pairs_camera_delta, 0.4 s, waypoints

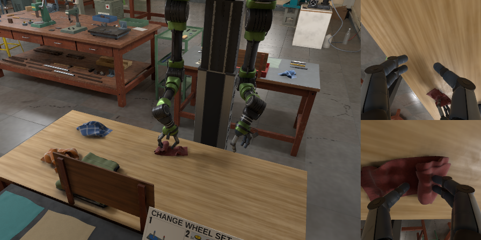R -78 152 1637, -19 83 53, -98 -19 -5, 46, tips 0 -32 145, 12 31 147, -12 31 147. L 300 138 1420, -3 85 53, -78 31 -54, 52, tips 0 35 145, 12 -34 146, -12 -35 146. Base. Camera 1832, 3 -85 -53

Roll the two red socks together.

R: position x=+4 y=-17 z=-11 rotation rx=+0.0 ry=+1.2 rz=-2.0 grip=-1 thumb thumb_x=+0 thumb_y=+0 thumb_z=+0 index index_x=+0 index_y=+0 index_z=+0 middle middle_x=+0 middle_y=+0 middle_z=+0 | L: position x=+1 y=+0 z=+0 grip=-1 thumb thumb_x=+0 thumb_y=+0 thumb_z=+0 index index_x=+0 index_y=-1 index_z=+0 middle middle_x=+0 middle_y=+0 middle_z=+0 | base forward=+0 left=+1 turn_left=+0.0
